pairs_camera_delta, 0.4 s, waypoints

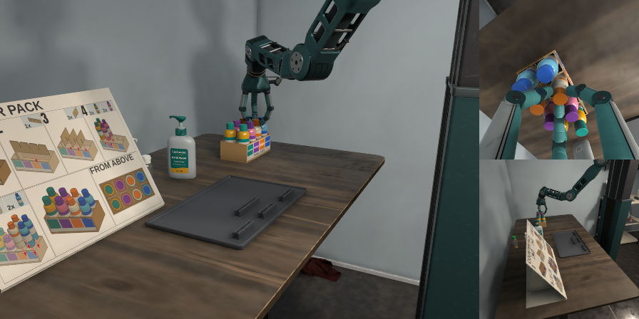R 52 -129 1493, 0 96 28, 7 28 -96, 25, tips 0 -21 153, 19 11 152, -18 10 153. Base. Camera 398, 1 -96 -27

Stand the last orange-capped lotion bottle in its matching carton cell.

position x=+0 y=-12 z=-4 grip=+8 thumb thumb_x=+0 thumb_y=-4 thumb_z=+0 index index_x=+3 index_y=+2 index_z=+0 middle middle_x=-3 middle_y=+3 middle_z=+0 | base forward=+0 left=+0 turn_left=+0.0
